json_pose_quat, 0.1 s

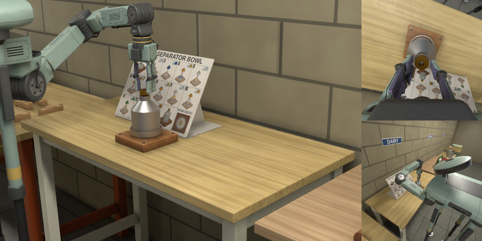R 552 -244 202, 0 0 -100, -37 93 0, 41. Base. Camera -437 -1724 645, 58 75 -31, 79 -62 -3
{"arm": {"position": [0.552, -0.244, 0.202], "rotation": [0.001, -0.186, 0.983, 0.000], "gripper": 0.041}, "base": [0.000, 0.000, 0.000]}

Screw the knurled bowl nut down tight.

{"arm": {"rotation": [0.000, -0.371, 0.929, -0.002]}}
